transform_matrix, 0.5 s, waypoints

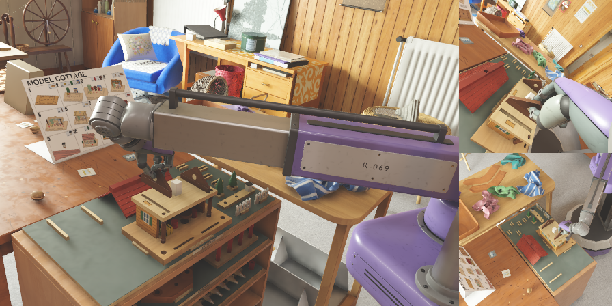R 532 475 202, 4 -8 -100, 41 -91 9, 3, tips 17 49 118, 24 67 124, 6 67 124, -9 31 78, -18 32 70. Base. Camera -299 714 692, 80 -42 -43, -42 -90 10
matrix: 0.909 0.413 0.044 0.532 0.416 -0.906 -0.082 0.475 0.007 0.093 -0.996 0.202; gripper: 0.003; thumb: 0.017 0.049 0.118; index: 0.024 0.067 0.124; middle: 0.006 0.067 0.124; ring: -0.009 0.031 0.078; little: -0.018 0.032 0.070
base: 0.000 0.000 0.000

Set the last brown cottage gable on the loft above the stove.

matrix: 0.909 0.415 0.036 0.528 0.417 -0.905 -0.082 0.476 -0.002 0.090 -0.996 0.175; gripper: 0.000; thumb: 0.019 0.064 0.109; index: 0.023 0.062 0.123; middle: 0.007 0.062 0.123; little: -0.018 0.032 0.071
